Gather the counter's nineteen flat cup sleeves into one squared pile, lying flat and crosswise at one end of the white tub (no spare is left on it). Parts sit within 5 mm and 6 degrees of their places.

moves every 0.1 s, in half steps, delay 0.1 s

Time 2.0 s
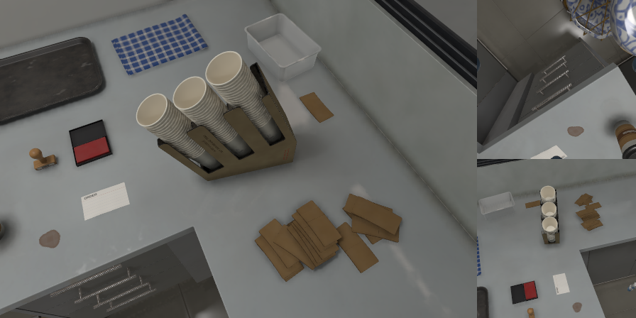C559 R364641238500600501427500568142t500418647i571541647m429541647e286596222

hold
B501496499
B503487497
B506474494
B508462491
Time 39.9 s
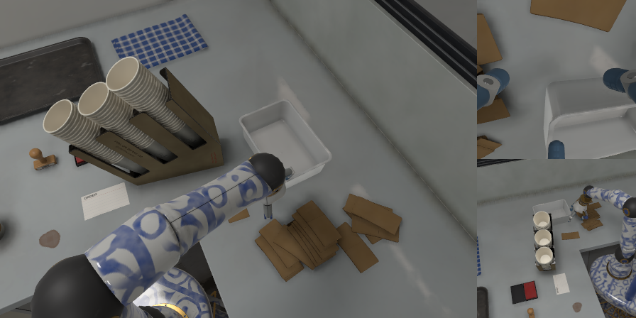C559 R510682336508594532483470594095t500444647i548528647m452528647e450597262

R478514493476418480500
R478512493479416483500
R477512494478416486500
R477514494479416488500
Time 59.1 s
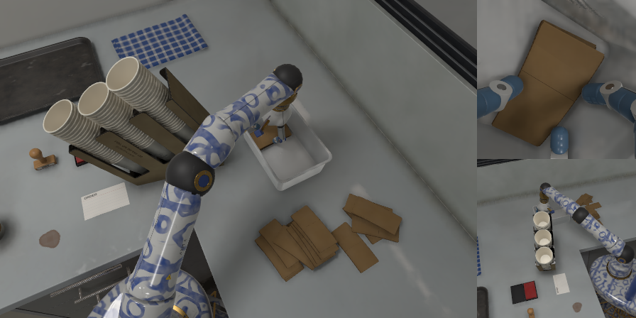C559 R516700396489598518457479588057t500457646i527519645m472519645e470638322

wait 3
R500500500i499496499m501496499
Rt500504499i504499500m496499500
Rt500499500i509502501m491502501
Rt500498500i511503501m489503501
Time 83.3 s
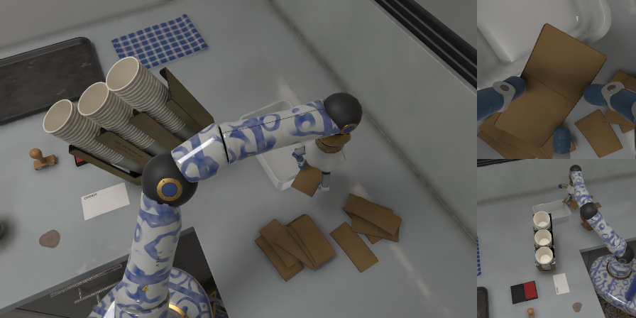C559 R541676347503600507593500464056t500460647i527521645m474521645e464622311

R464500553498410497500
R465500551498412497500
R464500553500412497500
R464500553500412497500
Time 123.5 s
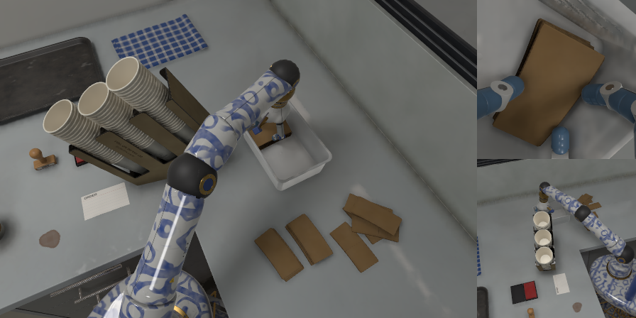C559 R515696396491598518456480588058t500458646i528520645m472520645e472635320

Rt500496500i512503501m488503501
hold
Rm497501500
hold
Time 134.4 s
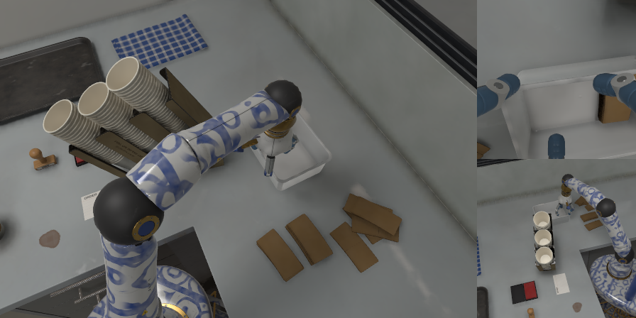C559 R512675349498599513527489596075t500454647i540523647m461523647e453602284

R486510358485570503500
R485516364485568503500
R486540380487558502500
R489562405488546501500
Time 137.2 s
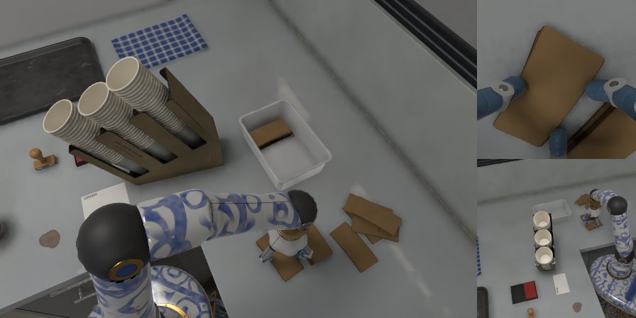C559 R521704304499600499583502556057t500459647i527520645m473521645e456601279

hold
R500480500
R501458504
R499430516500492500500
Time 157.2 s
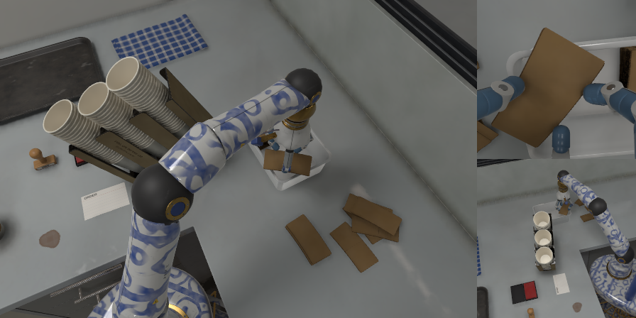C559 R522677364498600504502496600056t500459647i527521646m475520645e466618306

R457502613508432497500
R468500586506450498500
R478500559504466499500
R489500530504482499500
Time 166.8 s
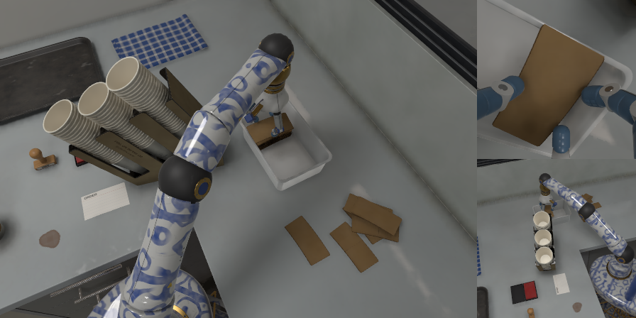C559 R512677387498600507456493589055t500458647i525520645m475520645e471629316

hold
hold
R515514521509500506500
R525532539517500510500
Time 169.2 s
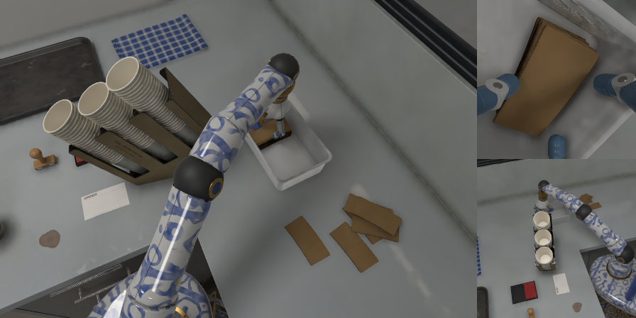C559 R515691396492598516456482588076t500454646i540523647m460523647e475636318

R507426483507504495500
R507410465509512496500
R511428429503534500500
R516462391493556507500e458418437
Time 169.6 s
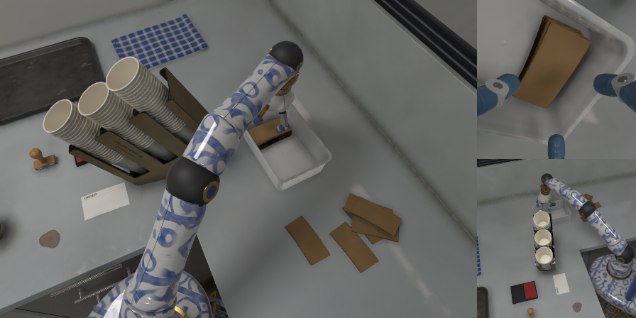C559 R517676388496598521466479592076t500454646i540523647m460523647e472624310

R517486371488570511500
R518496365485574510500
R519502364484576509500
R518504365484578509500
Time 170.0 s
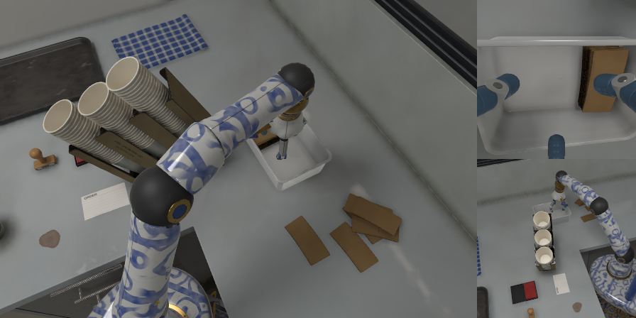C559 R521675361498599514517486598076t500454646i540523647m460523647e463610296

R518504365485578506500
R517504364483578504500
R518504365485576503500
R517510371485574503500
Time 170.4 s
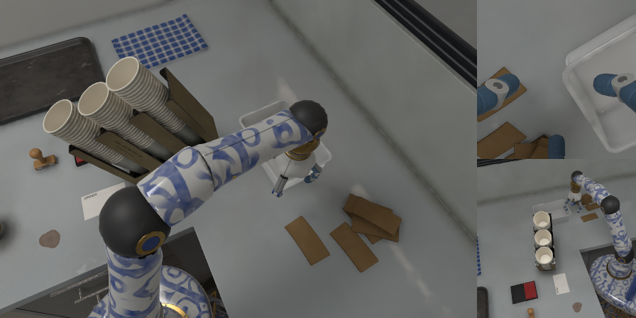C559 R525675333500600506567496574076t500454646i540523647m460523647e459603283

R514536398488560501500
R511562431490540500500
R506564467493520500500
R502550489
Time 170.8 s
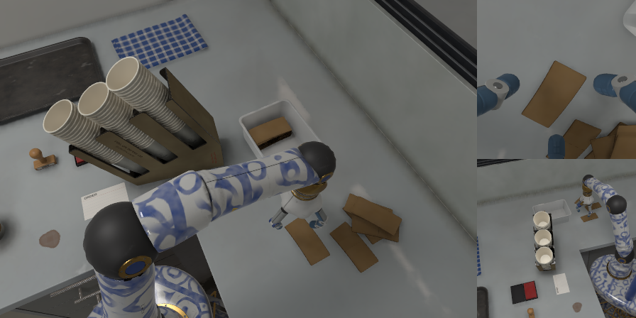C559 R527686317499600500587500550076t500454646i540523647m460523647e458601280

R500528497
R500510500
hold
hold
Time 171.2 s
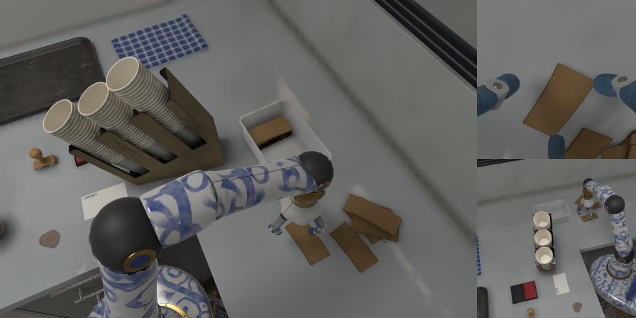C559 R527689317500600500587500550076t500454646i540523647m460523647e459602281

hold
R520516493t500497500i503501500m498501500
R540536487t500496500i504502500m497502500e524518534
R557554484e538528547
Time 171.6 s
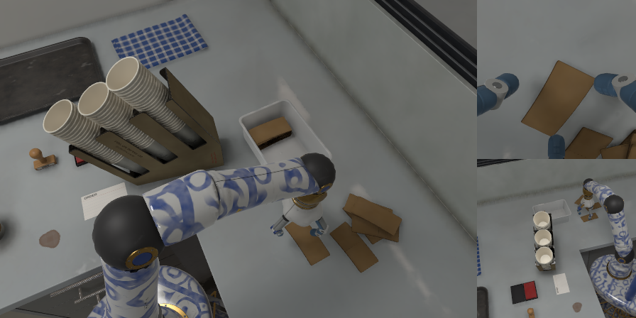C559 R531693316499600500587501550080t500452646i542524647m459524647e461604284

R561560482502498499500
R542556487
R520544493
R503524498
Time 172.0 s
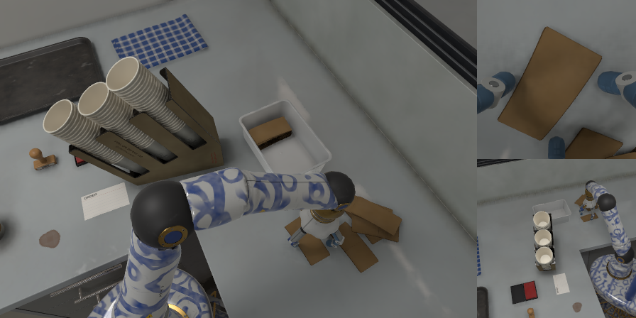C559 R540704313499600500586500550084t500450646i543525647m457525647e469609291

hold
R500502500
Rm499500500
Rt500503500i497499500m502498500
Rt500509500i493496500m507496500
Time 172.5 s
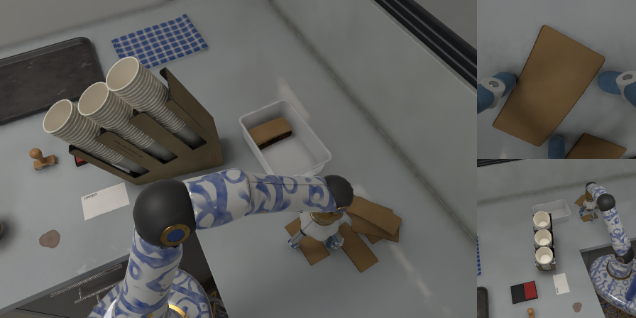C559 R540705313500600501586500550083t500451646i544525646m457525646e469609291

Rt500512500i489494500m510494500
Rt500511500i489494500m510494500
Rt500501500i499499500m501499500
Rt500502499i496497499m504496499
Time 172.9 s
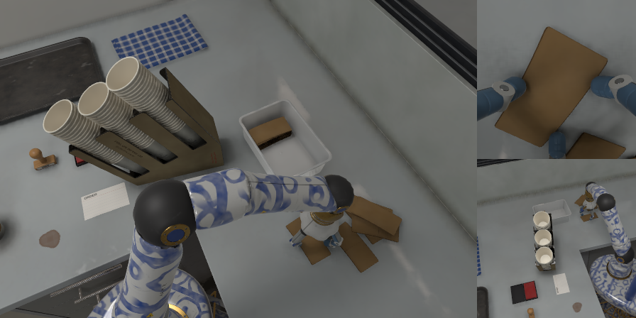C559 R540705313500600500586500550067t500460646i536522647m464522647e469609291

Rt500506498i491494497m510493497
Rt500509498i488492497m513492497
hold
hold
hold
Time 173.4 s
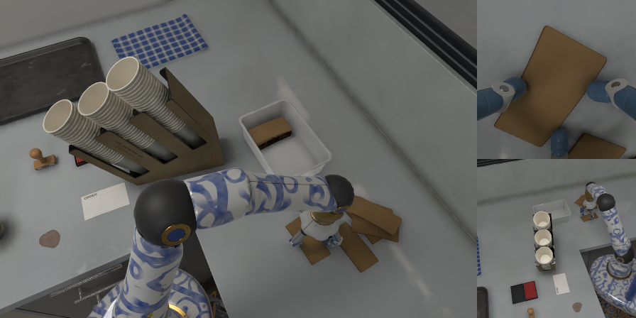C559 R540705313500600500586500550060t500460646i531522645m470522646e469609291

hold
R497482500
R497462500
R500440500
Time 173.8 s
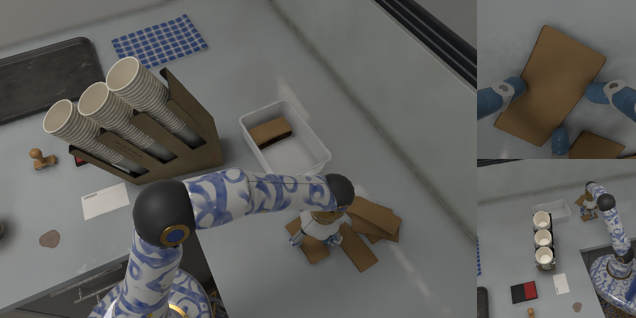C559 R540701313500600500586500550059t500459646i529521645m471521646e468608290

R501430502
R500424503500498500500
R495422511498494501500
R486426536500480500500
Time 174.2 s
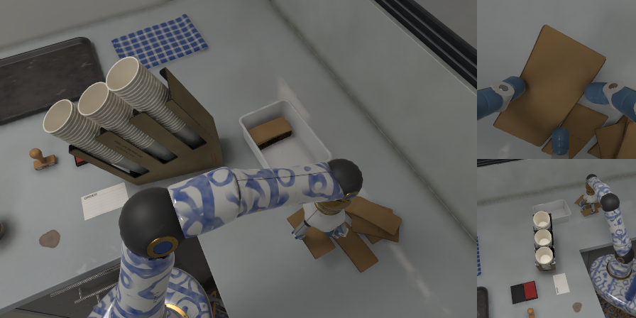C559 R540686314500600500585500552059t500459646i529521645m472521646e465605286

R477438565501464502500
R467460592501446502500
R459484612504434502500
R455498624506430501500
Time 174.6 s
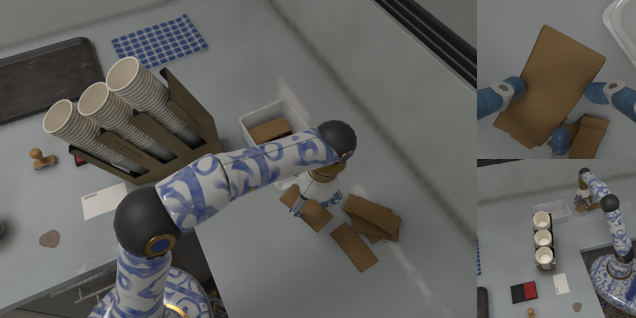C559 R533677332500600501562499579059t500459646i529521645m472521646e464606289

R455500624504428499500
R455502624504428499500
R455502624506428498500
R454500623506428498500
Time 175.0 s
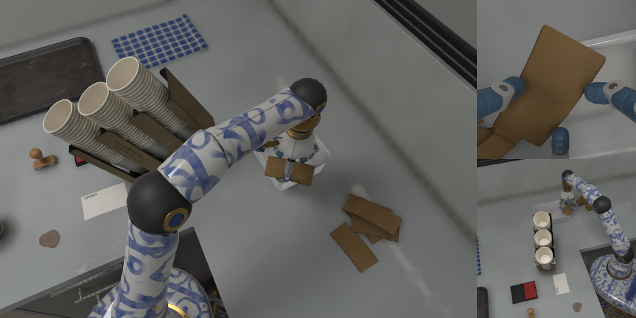C559 R524677358499600504515497599058t500459646i529521645m472521645e466612299

R454500623506430498500e511550561
R458502615506436498500e514556561
R462502602506442498500e517560556
R474502574506456498500e517550542
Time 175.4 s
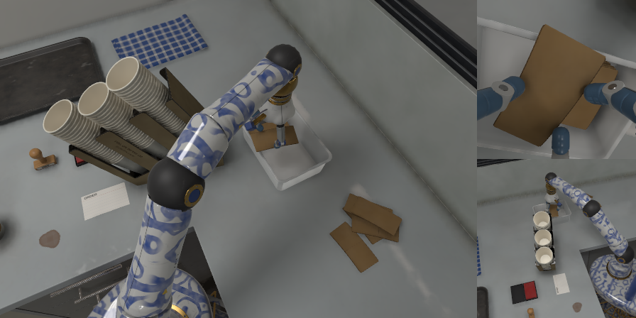C559 R515677381498600506468494595058t500459646i528521645m472521645e469624311

R482502551504470499500e513540530
R491500526503486500500
hold
hold
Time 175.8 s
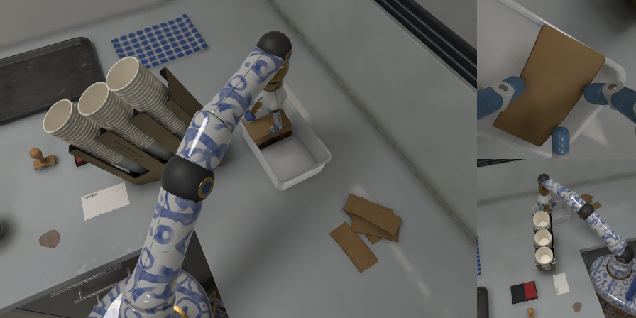C559 R512677388497600507455493589058t500459646i528521645m472521645e471630316

R500500500502500499500
R501500502
hold
hold
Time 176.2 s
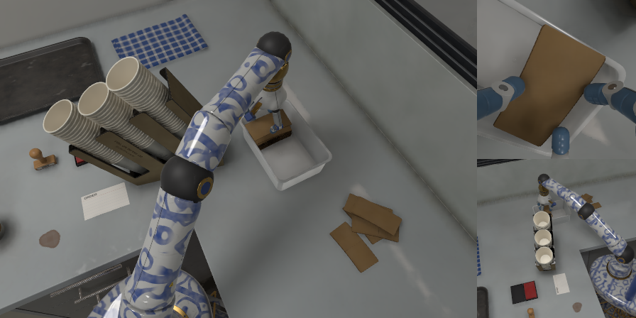C559 R512677388498600508455492589058t500459646i528521645m472521645e471629315

R514512520509500506500
R526530538517500510500
R524558537514500510500
R507570527508500504500
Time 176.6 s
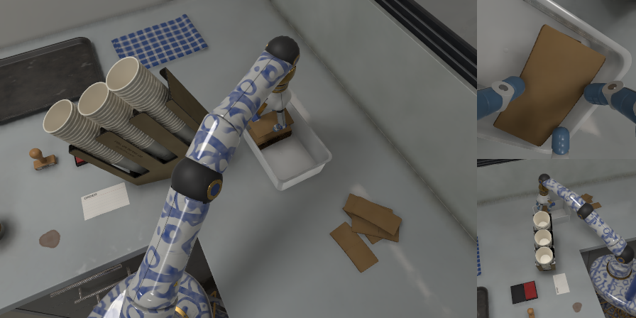C559 R516683394493599515456483588058t500459646i528521645m472521645e476634317

R497560517
R499540508503500500500
R500518503
hold
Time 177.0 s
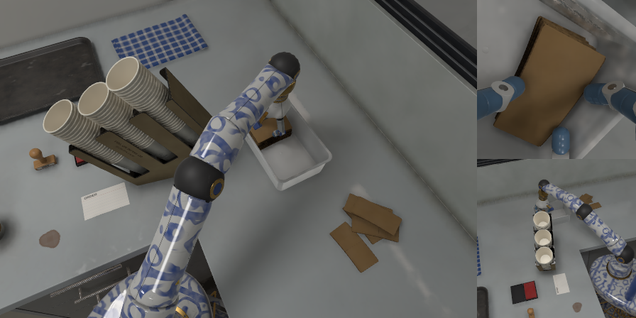C559 R515692396492598517456481588058t500459646i528521645m473521645e475635318

R500500500
hold
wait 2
Rt500509498i498495499m503495498
Rt500503499i503498500m497498500
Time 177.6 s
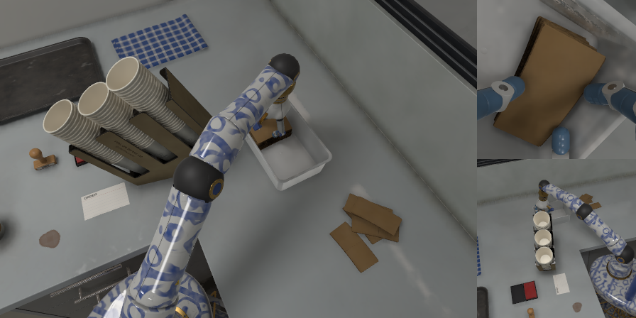C559 R515692396492598517456481588058t500459646i528521645m473521645e475635318

Rt500497500i509501501m491502501
Rt500495501i511503502m489503502
Rt500495500i510503501m489502501
Ri505502500m494501500
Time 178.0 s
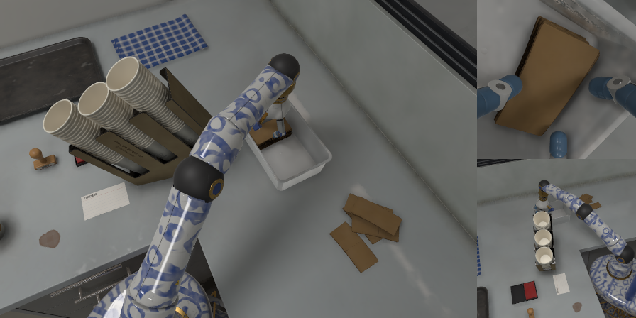C559 R515692396492598517456481588073t500455647i538523647m462523647e475635318

Rt500499500i502500500m498500500
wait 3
R500496500
R500484500e497486502
R500468500e497468502
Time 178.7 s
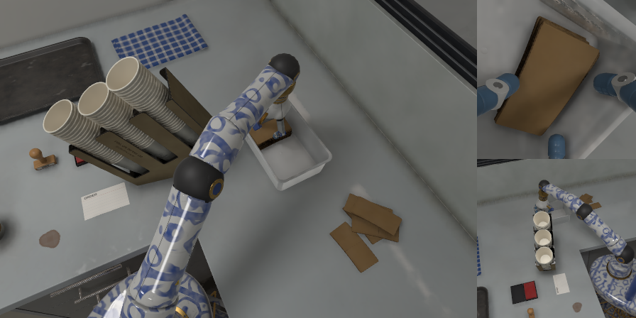C559 R515692396492598517456481588076t500454647i540523646m460523647e475634318

R500454500e500456500
R500446500e503456500
R500446500e502456499
R500452500e500458500
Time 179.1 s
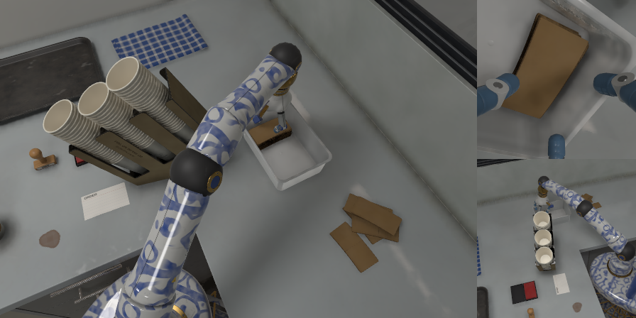C559 R515681396492598517456481588076t500454647i540523646m460523647e475625318

R500458500e500458500
R500458500e500458500
R500458500e500456500
R500460500e500456500
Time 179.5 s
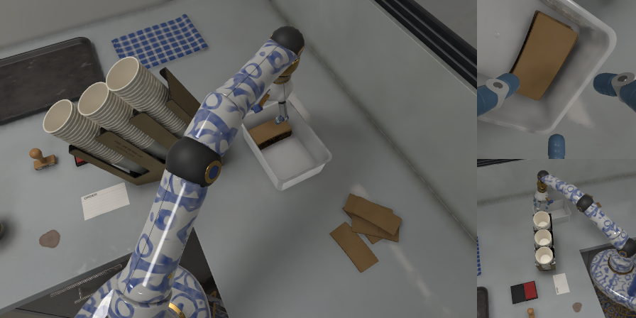C559 R515672396492598517456481588076t500454647i540523646m460523647e475616318

R500468500e497454500
Re497470500
R500494500
hold
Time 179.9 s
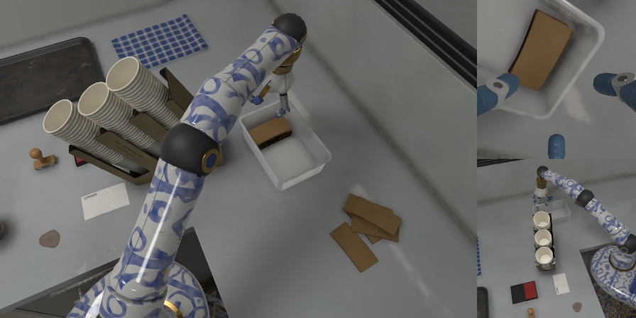C559 R515667396492598517456481588076t500454647i540523646m460523647e475610318

hold
hold
R515502482498508501500t500498500i501501500m498501500
R531504461496516501500t500496500i503502500m496502500
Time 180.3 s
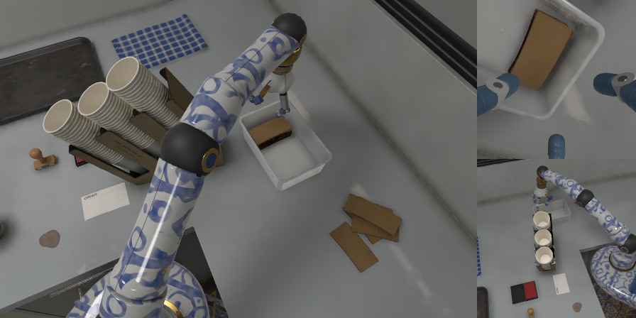C559 R515667396492598517457481588076t500454647i540523646m460523647e475609318

R553506436494526502500
R569508417492534503500
R583512403490542502500
R587514395490546502500
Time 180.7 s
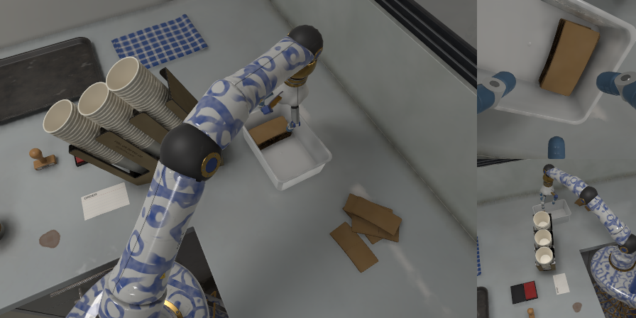C559 R528669382494599514476485596083t500450647i543524646m457525647e478604311

R591514392488546501500
R591514392488546501500
R591514392490548500500
R591514392490548500500
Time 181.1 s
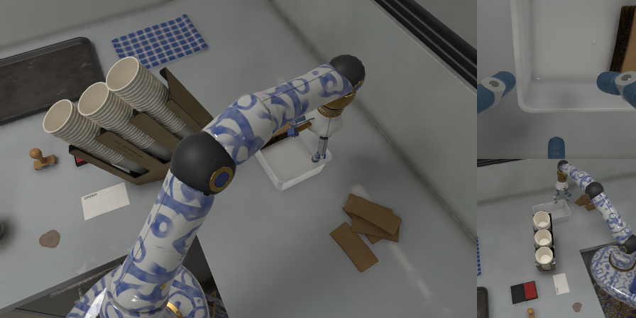C559 R547672359496600508509492599084t500450647i543525646m457525647e485602305

R591516392490546500500e539518482
R588522396490544497500
R578540409492540496500
R564556424493534497500
